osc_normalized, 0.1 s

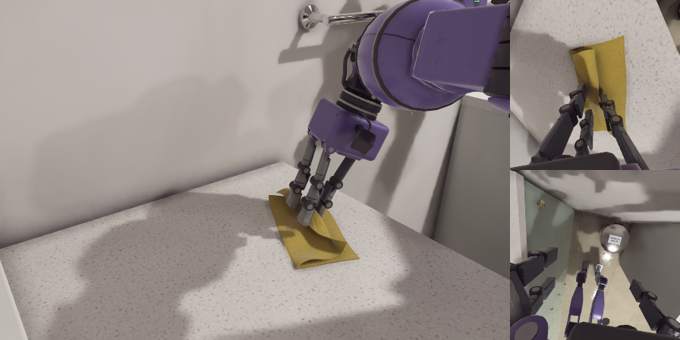R 568 53 1072, 0 0 -100, 0 -100 0, 128. L 512 461 919, 14 36 -92, -33 -86 -38, 22. Camera 66 898 1275, 73 -53 -43, -59 -81 0

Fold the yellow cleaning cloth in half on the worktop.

[0.000, 0.000, 0.000, 0.000, 0.000, 0.000, -1.00, -0.007, -0.023, -0.003, -0.099, 0.038, 0.001, 0.37]
